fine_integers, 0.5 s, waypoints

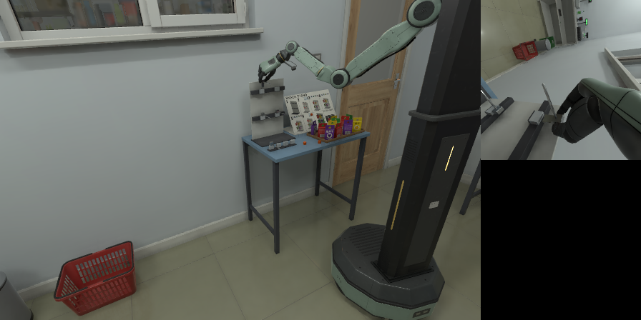R 688 518 419, 68 16 -71, -22 97 1, 7, tips 19 38 149, 21 73 151, 9 55 75, -14 51 68. Base. Camera -875 985 622, 89 -16 -43, -21 -98 -8
68793,51826,41930,-2648,23534,1177,721,1883,3755,14857,2095,7312,15055,851,5461,7529,-1367,5141,6750,0,0,0

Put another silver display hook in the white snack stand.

69708,52056,41338,-2711,23475,1143,0,2016,5045,14497,2289,5954,14613,849,5461,7516,-1363,5103,6770,2,0,0
